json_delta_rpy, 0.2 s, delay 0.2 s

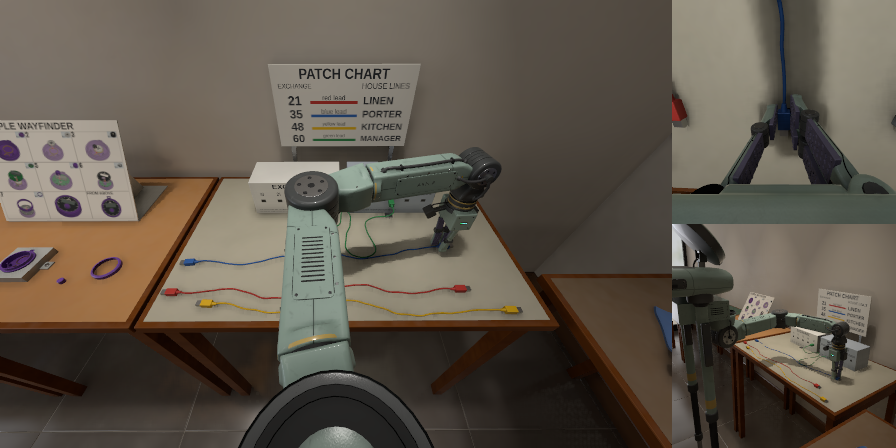R 697 -301 21, 0 0 -100, 100 8 0, 16. Base. Head 0 45. Camera 238 0 550, 71 0 -70, 0 -100 0

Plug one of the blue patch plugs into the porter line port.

{"arm": {"grip": 0.00}}
